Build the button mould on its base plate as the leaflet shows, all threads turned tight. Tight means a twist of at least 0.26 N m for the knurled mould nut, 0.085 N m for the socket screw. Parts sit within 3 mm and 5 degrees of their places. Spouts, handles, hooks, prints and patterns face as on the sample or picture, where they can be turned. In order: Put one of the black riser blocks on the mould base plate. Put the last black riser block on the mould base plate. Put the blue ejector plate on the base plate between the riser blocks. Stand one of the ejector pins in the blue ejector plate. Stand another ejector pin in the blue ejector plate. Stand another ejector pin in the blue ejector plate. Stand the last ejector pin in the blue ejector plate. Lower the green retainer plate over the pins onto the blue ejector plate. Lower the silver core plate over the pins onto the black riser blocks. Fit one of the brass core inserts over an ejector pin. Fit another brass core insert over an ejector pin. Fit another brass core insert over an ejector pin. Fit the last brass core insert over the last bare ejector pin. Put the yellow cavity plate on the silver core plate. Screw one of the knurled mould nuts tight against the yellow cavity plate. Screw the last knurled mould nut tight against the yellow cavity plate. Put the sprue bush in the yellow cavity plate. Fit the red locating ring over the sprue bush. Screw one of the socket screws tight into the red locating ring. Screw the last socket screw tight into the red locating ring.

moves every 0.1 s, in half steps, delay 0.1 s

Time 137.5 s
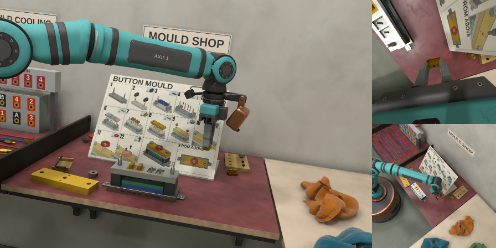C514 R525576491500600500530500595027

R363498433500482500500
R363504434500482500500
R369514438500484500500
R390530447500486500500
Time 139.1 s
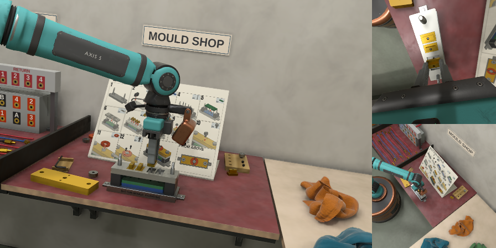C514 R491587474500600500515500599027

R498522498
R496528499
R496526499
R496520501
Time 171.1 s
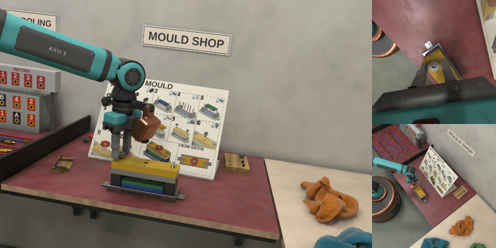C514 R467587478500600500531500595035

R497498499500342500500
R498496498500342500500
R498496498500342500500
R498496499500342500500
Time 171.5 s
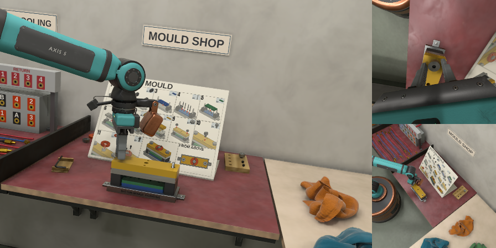C514 R467587478500600500459500591035

R498498499500342500500
R497498500501342501500
R497498500501342502500
R497498499500342500500
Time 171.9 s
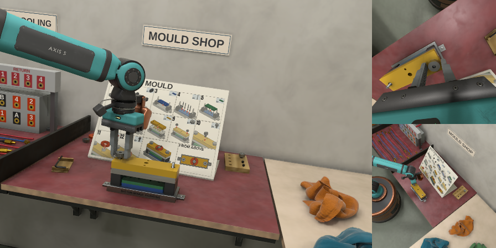C514 R467587478500600500405500531035

R498498498500342500500
R498498498500344500500
R498498500500344500500
R498498499500344500500
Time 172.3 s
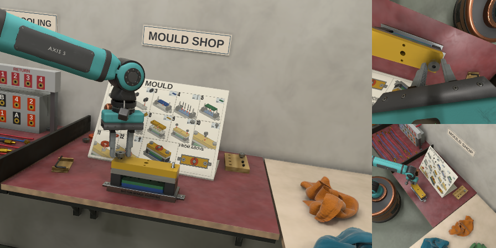C514 R467587478500600500413500451035

R498496499500342500500
R499496499500342500500
R499496498500342500500
R498498501500350500500
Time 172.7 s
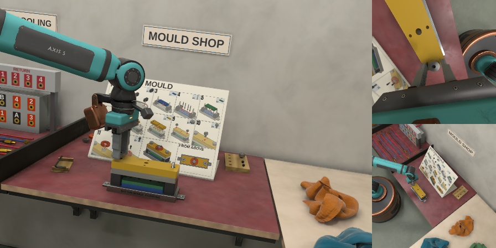C514 R467587478500600500478500402035

R498498500500388500500
hold
hold
R498498499500490500500
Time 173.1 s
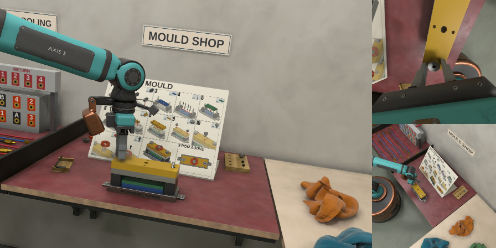C514 R467587478500600500536500407035

hold
hold
hold
R498496499500500500465
hold
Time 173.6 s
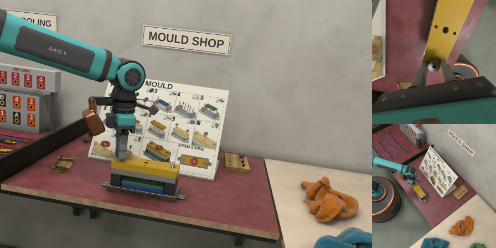C514 R467587478500600500537500407035

hold
hold
R498498499500508500500
R498498499500548500500
R498498499500592500500
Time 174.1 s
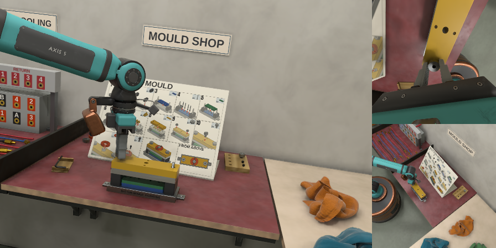C514 R467587478500600500537500407027

R498498499500630500500
R498498500500648500500
R498498500500654500500
R498498498500656500500
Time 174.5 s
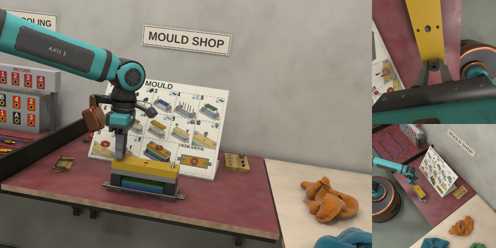C514 R467587478500600500482500402027

R497498499500658500500
R497498499500658500500
R497498500500658500500
R498498499500658500500
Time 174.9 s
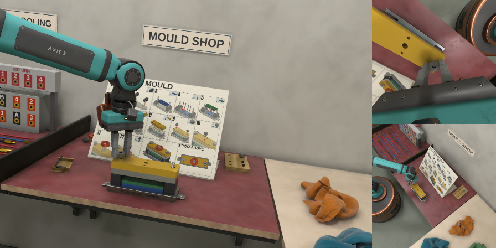C514 R467587478500600500410500456027

R498498499500658500500
R498498500500658500500
R498498500500658500500
R498498501500658500500
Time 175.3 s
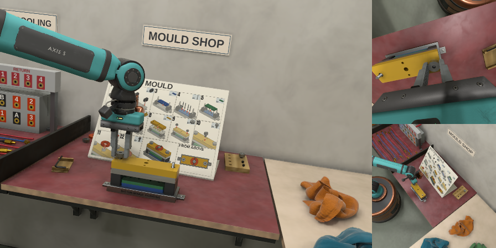C514 R467587478500600500404500527027

R498498501500658500500
R500498500501658502500
R500498500502658501500
R500498500502658501500
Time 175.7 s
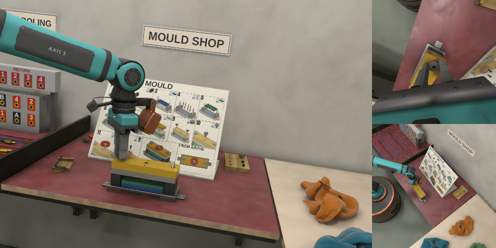C514 R467587478500600500465500594027

R500498500500658500500
R500498500500658498500
R500498500500658498500
R499498498502658499500
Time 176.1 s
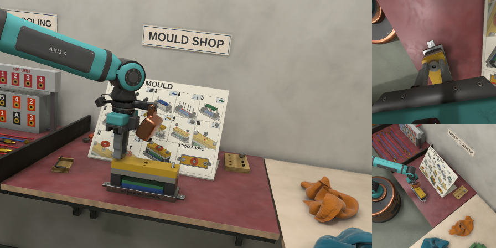C514 R467587478500600500536500593027

R499498498502658499500
R499498499501658499500
R498498499500658500500
R499498497500658500500
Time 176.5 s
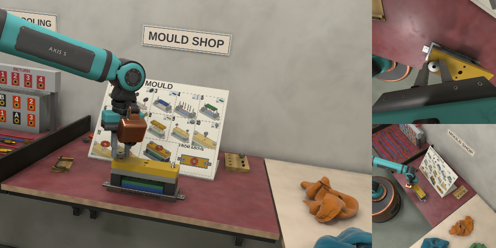C514 R467587478500600500593500536027

R498498498500658500500
R498498498500650500500
R498498499500612500500
hold
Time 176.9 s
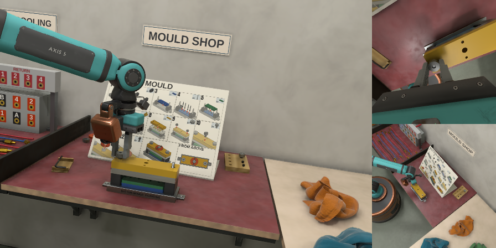C514 R467587478500600500589500455027

hold
R499498498500510500500
hold
hold
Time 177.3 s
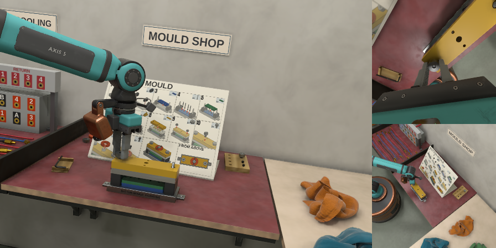C514 R467587478500600501573500432027

hold
R499498499499500499510
R499498499499500499509
hold
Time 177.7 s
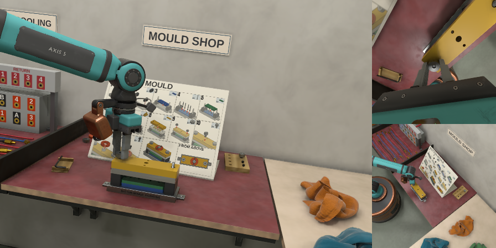C514 R467587478500600500573500431037

R497496500500500500500
R497496500500492500500
R497496500500454500500
R499498499500408500500
R499498498500370500500
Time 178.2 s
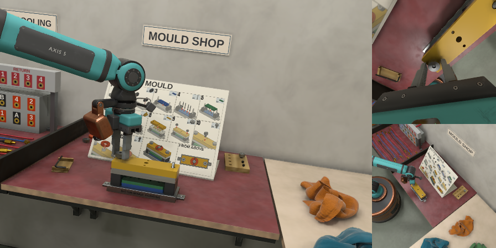C514 R467587478500600500576500435036

R497498499500352500500
R497498499500346500500
R498498498500344500500
R498498498500342500500
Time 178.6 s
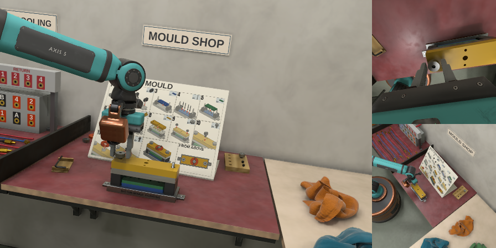C514 R467587478500600500600500500036

R498498500500342500500
R498496499501342498500
R497496500501342498500
R497496500501342499500
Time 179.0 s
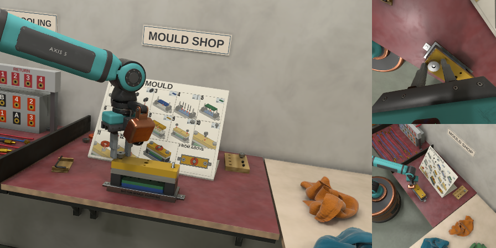C514 R468587478500600500567500574036

R497498499500342500500
R497498499500342500500
R498498498500342500500
R498498498500342500500
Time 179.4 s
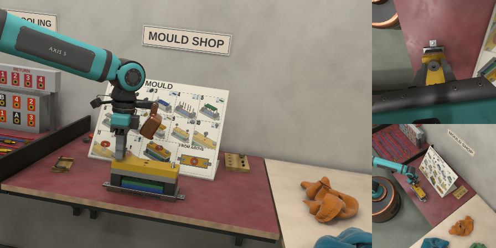C514 R467587478500600500490500599036

R498498499500344500500
R498498499500344500500
R499498499500344500500
R499496498500342500500
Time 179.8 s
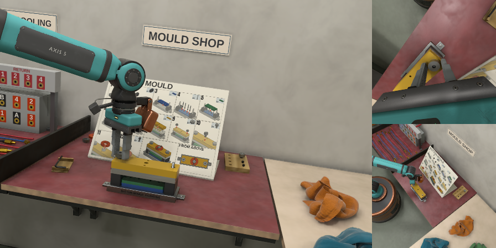C514 R467587478500600500420500559036

R497496499500342500500
R498496498500342500500
R498498500500342500500
R498498500500342502500
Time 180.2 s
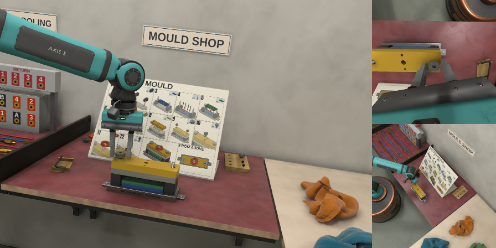C514 R467587478501600500405500470036

R498498499499342502500
R498498499500342500500
R499498499500342500500
R497498499500342500500
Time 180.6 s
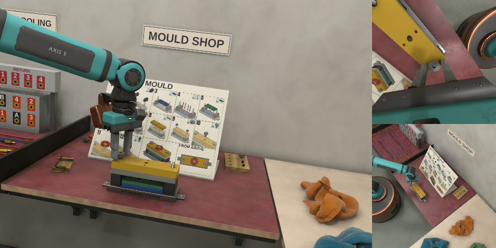C514 R467587478500600500458500409036

R497498499500350500500
R498498500500388500500
hold
hold
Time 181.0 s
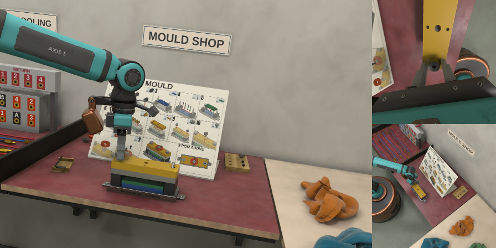C514 R467587478500600500525500403036

hold
hold
hold
R498498499500500500465
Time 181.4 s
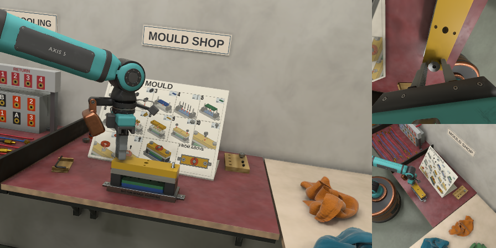C514 R467587478500600500536500407036

hold
hold
hold
R498498499500508500500
R498498499500546500500
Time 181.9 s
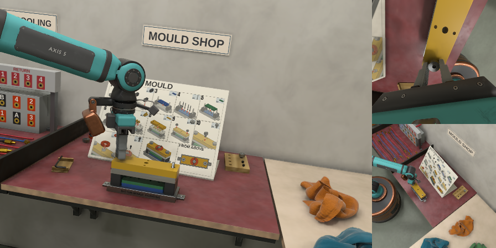C514 R468587478500600500536500407027

R498498499500592500500
R498498499500628500500
R498498500500648500500
R498498500500654500500
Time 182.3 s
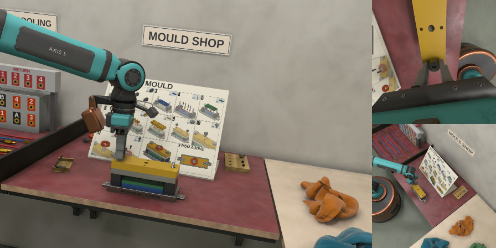C514 R468587478500600500492500400027

R498498498500656500500
R497498499500656500500
R497498499500658500500
R497498500500658500500
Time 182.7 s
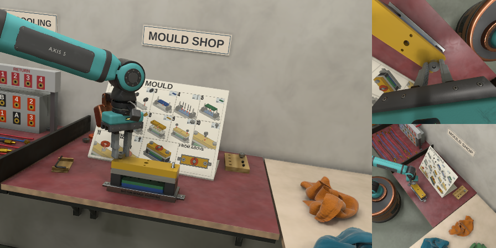C514 R467587478500600500421500438027

R497498501500658500500
R498498499500658500500
R498498500500658500500
R498498500500658500500
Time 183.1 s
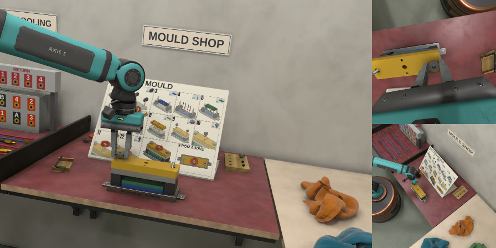C514 R467587478500600500404500527027

R498498501500658500500
R498498501500658500500
R500498500500658500500
R500498500500658500500
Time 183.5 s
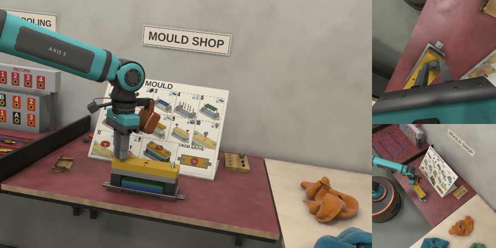C514 R467587478500600500446500584027

R500498500501658498500
R500498500500658500500
R500498500500656500500
R500498500500656500500
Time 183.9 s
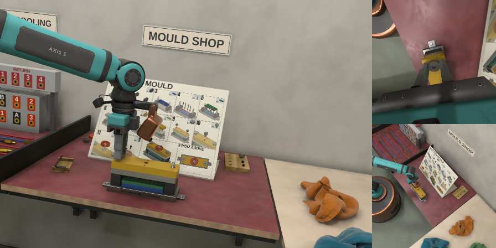C514 R467587478500600500527500596027

R499498498500658500500
R499498498500658500500
R499498499500658500500
R498498499500658500500
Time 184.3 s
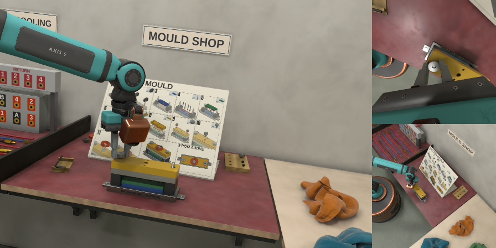C514 R467587478500600500589500545027

R499498497500658500500
R498498498500658500500
R498498498500650500500
R498498499500612500500
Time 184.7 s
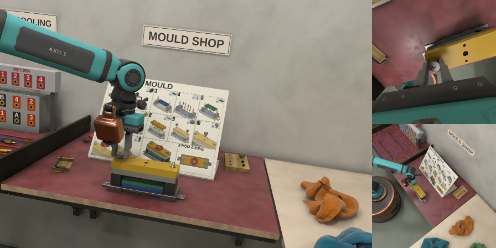C514 R467587478500600500590500455027

hold
hold
hold
hold
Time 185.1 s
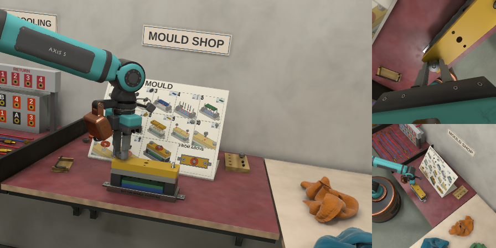C514 R467587478500600500574500432027

hold
R499498499500500500510
R499498499500500500508
hold
hold
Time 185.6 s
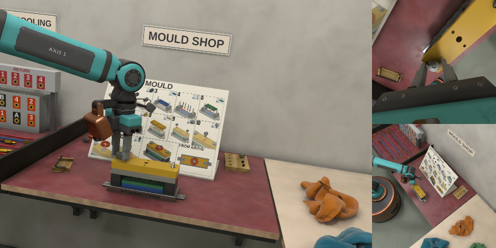C514 R467587478500600500573500432035

R497496500500494500500
R497496500500454500500
R497496500500410500500
R499498498500372500500
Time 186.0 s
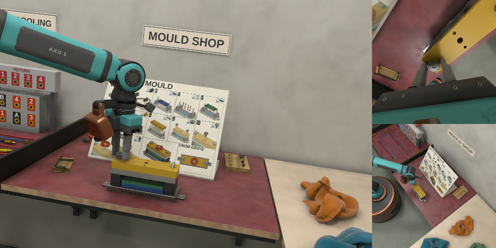C514 R467587478500600500584500446035

R499498498499352498500
R497498499499346498500
R498498498500342498500
R498496498500342500500
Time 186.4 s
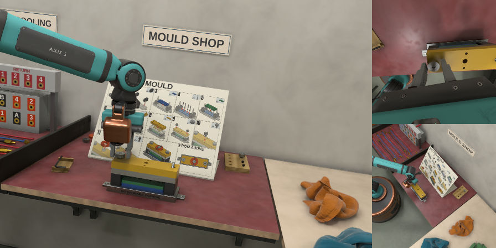C514 R467587478500600500599500511035

R498498500500342500500
R498498499500342500500
R497498500500342500500
R496496498501342499500
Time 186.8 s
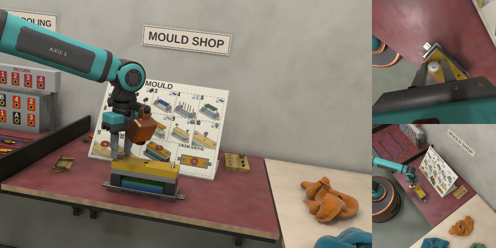C514 R468587478500600500558500581035

R497496499502344499500
R497496499502344499500
R498498498500344500500
R498498498500342500500
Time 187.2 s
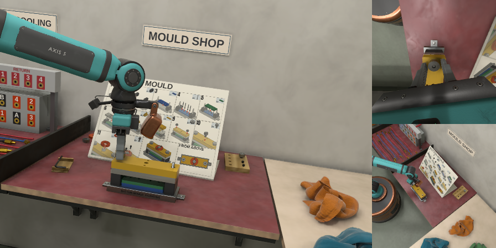C514 R467587478500600500480500598035

R498498499500342500500
R498498499500342500500
R499498499500342500500
R499498498500342500500
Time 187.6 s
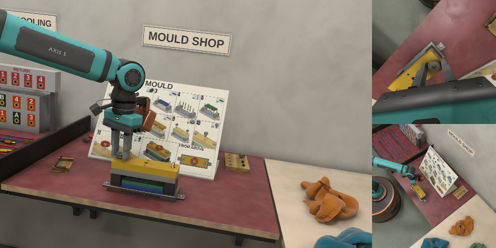C514 R467587478500600500414500551035

R497498499500342500500
R498498498500342500500
R498498500500344500500
R498498500500344500500
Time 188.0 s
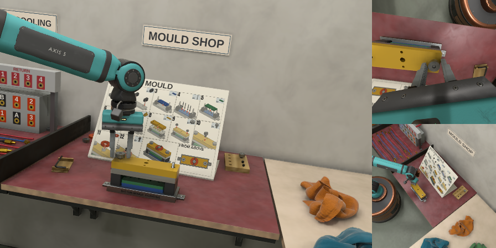C514 R467587478500600500405500470035

R498498499500344500500
R498496499500342500500
R499496499500342500500
R497496499500342500500
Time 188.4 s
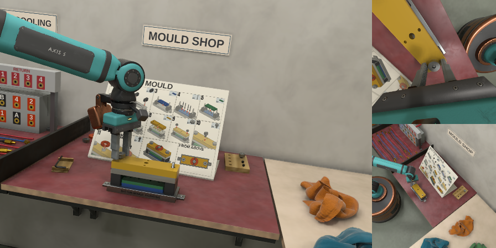C514 R467587478500600500467500405035

R497498499500350500500
R498498498500388500500
hold
hold
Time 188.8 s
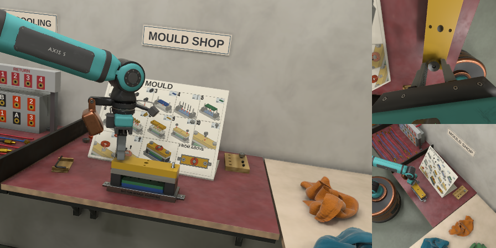C514 R467587478500600501529501404035

hold
hold
hold
R498498499500500500465
hold
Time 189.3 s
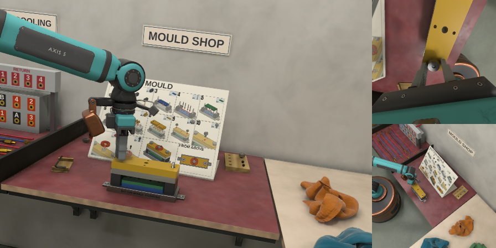C514 R467587478500600500536500407035

hold
hold
R498498499498506499500
R498498499498546499500
R498498499500592500500
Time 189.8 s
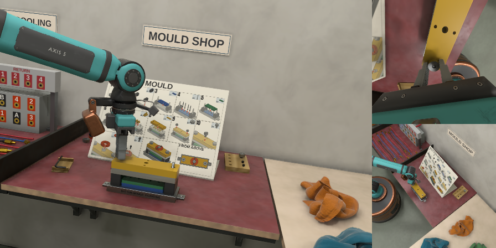C514 R467587478500600500536500407027

R498498499500630500500
R498498500500648500500
R498498498500654500500
R498498498500656500500
